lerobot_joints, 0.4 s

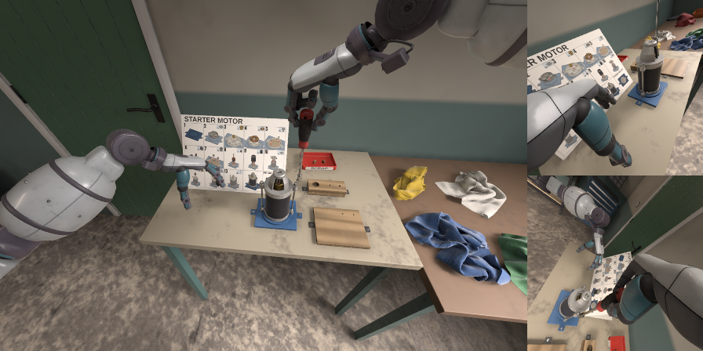R joints 144 49 -107 116 106 -47 -10, 645 -55 382, 18 -3 -98, 30 95 3, 12, tips 21 36 153, 23 81 155, 9 56 79. L joints 49 56 -22 115 80 -70 5, 618 244 126, -18 -25 -95, -81 58 0, 111, tips 21 8 153, 34 -123 155, 9 -124 154. Torso joints 466. Base. Camera 205 7 611, 73 7 -69, 9 -100 0
{"right_j1.pos": 144.3, "right_j2.pos": 48.6, "right_j3.pos": -106.9, "right_j4.pos": 116.0, "right_j5.pos": 106.2, "right_j6.pos": -47.5, "right_j7.pos": -10.1, "right_grip.pos": 10, "right_thumb_x.pos": 21.0, "right_thumb_y.pos": 36.5, "right_thumb_z.pos": 152.7, "right_index_x.pos": 23.0, "right_index_y.pos": 81.3, "right_index_z.pos": 154.5, "right_middle_x.pos": 8.9, "right_middle_y.pos": 56.1, "right_middle_z.pos": 78.6, "left_j1.pos": 49.0, "left_j2.pos": 56.2, "left_j3.pos": -22.3, "left_j4.pos": 115.5, "left_j5.pos": 79.5, "left_j6.pos": -70.4, "left_j7.pos": 5.4, "left_grip.pos": 93, "left_thumb_x.pos": 20.9, "left_thumb_y.pos": 7.5, "left_thumb_z.pos": 152.9, "left_index_x.pos": 33.6, "left_index_y.pos": -123.5, "left_index_z.pos": 154.7, "left_middle_x.pos": 8.9, "left_middle_y.pos": -123.7, "left_middle_z.pos": 154.5, "t1.pos": 466.2, "forward.pos": 0.0, "left.pos": 0.0, "turn_left.pos": 0.0}

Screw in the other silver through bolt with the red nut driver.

{"right_j1.pos": 132.4, "right_j2.pos": 46.1, "right_j3.pos": -94.9, "right_j4.pos": 104.3, "right_j5.pos": 130.5, "right_j6.pos": -63.7, "right_j7.pos": -58.1, "right_grip.pos": 0, "right_thumb_x.pos": 26.9, "right_thumb_y.pos": 79.2, "right_thumb_z.pos": 133.9, "right_index_x.pos": 31.1, "right_index_y.pos": 40.0, "right_index_z.pos": 135.6, "right_middle_x.pos": 8.9, "right_middle_y.pos": 55.7, "right_middle_z.pos": 79.0, "left_j1.pos": 49.1, "left_j2.pos": 56.2, "left_j3.pos": -22.2, "left_j4.pos": 115.5, "left_j5.pos": 79.7, "left_j6.pos": -70.4, "left_j7.pos": 5.4, "left_grip.pos": 93, "left_thumb_x.pos": 20.6, "left_thumb_y.pos": 7.0, "left_thumb_z.pos": 153.2, "left_index_x.pos": 33.4, "left_index_y.pos": -123.6, "left_index_z.pos": 154.8, "left_middle_x.pos": 9.0, "left_middle_y.pos": -123.6, "left_middle_z.pos": 154.5, "t1.pos": 465.3, "forward.pos": -0.1, "left.pos": 0.1, "turn_left.pos": 0.0}
